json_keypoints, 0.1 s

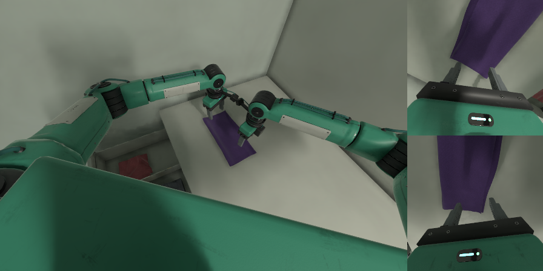R 536 -66 866, -1 4 -100, 85 -52 -3, 66. L 651 89 864, 5 -9 -99, -87 49 -9, 67. Base. Head 14 57. Camera 124 17 1481, 52 13 -84, 24 -97 0
{"right": {"points": [537.0, -71.0, 986.3, 498.9, -43.8, 867.7, 572.5, -88.7, 865.1]}, "left": {"points": [645.1, 99.8, 982.9, 613.5, 110.5, 859.7, 688.7, 67.7, 867.3]}, "base": [0.0, 0.0, 0.000], "head": [0.247, 0.998]}

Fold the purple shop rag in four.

{"right": {"points": [551.0, -69.1, 987.2, 509.8, -45.1, 869.5, 586.1, -78.1, 865.5]}, "left": {"points": [637.2, 115.2, 982.4, 605.4, 115.6, 859.5, 682.5, 86.1, 867.4]}}
